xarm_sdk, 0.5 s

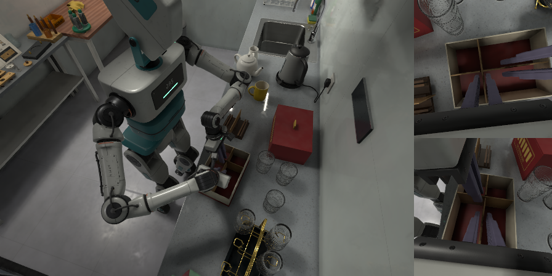R 430 -79 75, -3 61 -79, 100 4 0, 18. L 406 -14 76, 26 1 -97, 4 -100 0, 17. Base. Camera 611 -519 1000, -29 50 -81, 87 48 -1
right.set_servo_cartesian([430.1, -79.2, 75.0, -180.0, -37.7, 92.5])
right.set_gripper_position(121)
left.set_servo_cartesian([405.8, -14.4, 75.7, -179.9, -14.8, 2.3])
left.set_gripper_position(111)
base.move(0.0, 0.0, 0.0)

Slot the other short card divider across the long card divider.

right.set_servo_cartesian([459.0, -102.6, 160.4, -179.2, -36.5, 80.6])
right.set_gripper_position(378)
left.set_servo_cartesian([399.8, 20.6, 147.8, -179.9, -14.8, -9.1])
left.set_gripper_position(158)
